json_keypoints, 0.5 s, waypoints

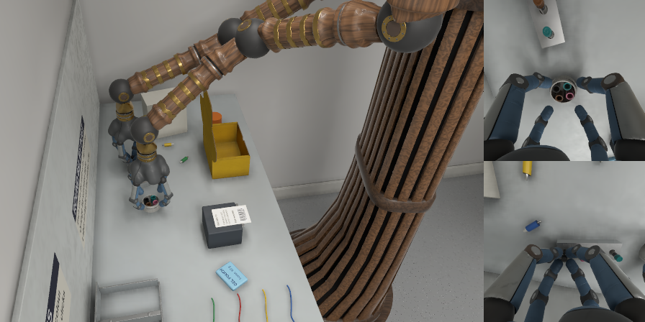R 817 -112 51, 0 0 -100, 28 96 0, 16, tips 0 -18 179, 17 0 179, 0 18 179, -18 0 179. L 711 89 49, 2 -1 -100, -51 -86 0, 75, tips 0 46 179, 46 0 179, 0 -49 179, -46 0 179. Base. Camera 448 1104 1100, -3 -76 -65, -100 -1 5
{"right": {"points": [816.7, -112.6, 170.9, 811.7, -129.8, 50.8, 822.0, -95.1, 50.9], "thumb": [0.0, -18.0, 179.0], "index": [17.1, 0.0, 178.8], "middle": [0.0, 17.8, 178.8], "ring": [-17.8, 0.0, 178.8]}, "left": {"points": [708.1, 90.7, 169.2, 686.5, 48.7, 49.2, 735.2, 129.8, 49.3], "thumb": [0.0, 45.7, 179.5], "index": [45.8, -0.2, 178.9], "middle": [0.0, -48.5, 179.5], "ring": [-46.2, -0.1, 179.1]}, "base": [0.0, 0.0, 0.000]}

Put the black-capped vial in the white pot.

{"right": {"points": [816.0, -112.9, 171.5, 813.6, -122.3, 51.4, 819.3, -103.2, 51.5], "thumb": [0.0, -11.6, 176.6], "index": [8.4, 0.1, 175.9], "middle": [0.0, 8.6, 175.7], "ring": [-8.9, 0.1, 175.8]}, "left": {"points": [646.3, 175.7, 220.9, 653.7, 109.8, 109.0, 708.8, 193.3, 108.2], "thumb": [0.0, 49.7, 178.5], "index": [50.3, -0.2, 178.9], "middle": [0.0, -49.4, 178.5], "ring": [-50.6, -0.1, 179.1]}}
